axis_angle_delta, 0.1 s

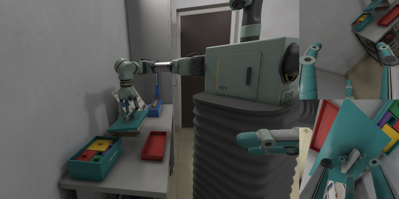R 398 -352 1025, -1 -1 -100, 74 -67 0, 20, tips 0 -11 146, 16 15 148, -18 13 147. L 428 250 1112, 53 -73 -43, -83 -55 -10, 142, tips 0 82 147, 71 -41 147, -71 -41 147. Base. Camera 656 328 1279, -47 -85 -24, -86 50 -6

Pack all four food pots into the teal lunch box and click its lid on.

right position: 6.4 2.0 -1.1; rotation: 0.06 -0.97 -0.23 0.3; gripper: 0.5; thumb: 0.0 1.7 -1.0; index: -0.4 -1.6 -0.6; middle: 0.5 -1.4 -0.3
left position: 0.0 0.0 0.0; rotation: -0.97 -0.13 -0.18 0.1
base: 0.0 0.0 0.0
